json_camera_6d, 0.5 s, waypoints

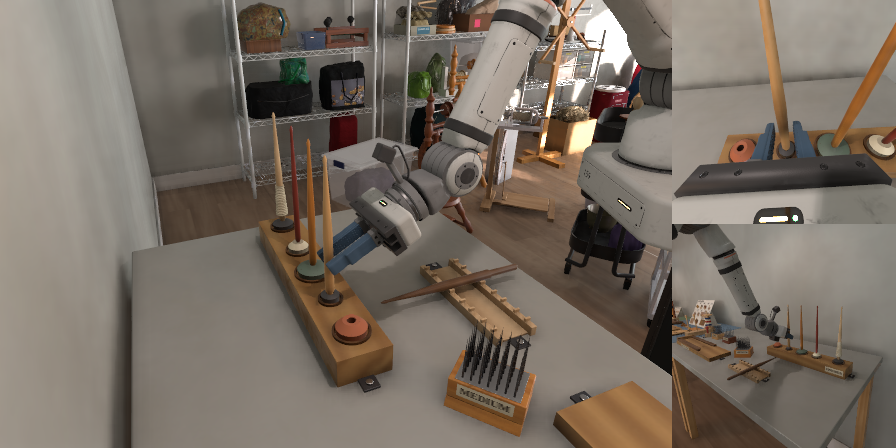R -7 51 660, -80 60 -9, -40 -40 82, 25. Camera 1258, -3 -89 -45
{"arm": {"position": [-0.007, 0.051, 0.660], "rotation": [-0.452, -0.694, -0.560, -0.399, -0.404, 0.823], "gripper": 0.025}}

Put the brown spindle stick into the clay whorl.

{"arm": {"position": [0.086, 0.041, 0.692], "rotation": [-0.816, -0.273, -0.509, -0.395, -0.380, 0.837], "gripper": 0.032}}
